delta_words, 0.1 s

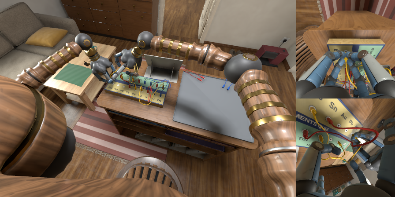R -164 575 612, -55 82 18, -71 -57 41, 45, tips 0 -32 167, 137 0 164, 0 33 168, -138 0 164. L -255 648 580, 28 96 -9, -43 20 88, 5, tips 0 12 177, 11 0 178, 1 -13 177, -15 0 178. Base. Camera 723, 0 83 55, 100 0 0

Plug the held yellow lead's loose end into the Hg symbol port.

R right 3 near 1 tipaway 0 open 12t500493502i507500494m500505501r493500494 L down 5 close 5t500484490i473501481m496525483r528499481 B500500500
